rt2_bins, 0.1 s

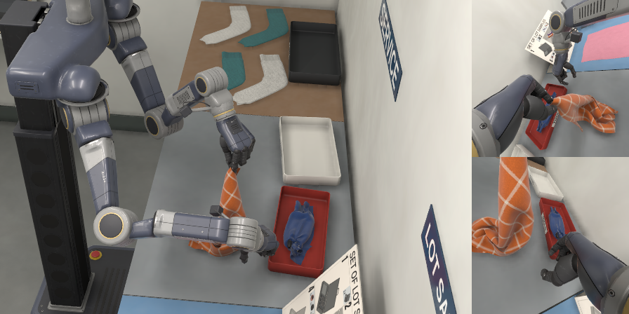R 520 -333 888, -15 12 -98, 61 79 0, 21, tips 15 22 124, 15 72 125, 6 44 74, -10 40 66, -21 39 60. L 457 -181 1049, 5 -5 -100, -65 76 -7, 0, tips 14 -38 125, 17 -50 125, 6 -45 62, -10 -43 56, -22 -42 51. Base. Camera 508 -1517 2175, -3 78 -63, 100 7 4

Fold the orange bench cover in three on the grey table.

0 129 129 129 129 129 130 198 128 128 128 128 128 128 128 128 128 128 128 128 128 128 128 128 128 129 127 128 125 255 128 128 128 128 128 128 128 128 128 128 128 128 128 128 128 128 128 128
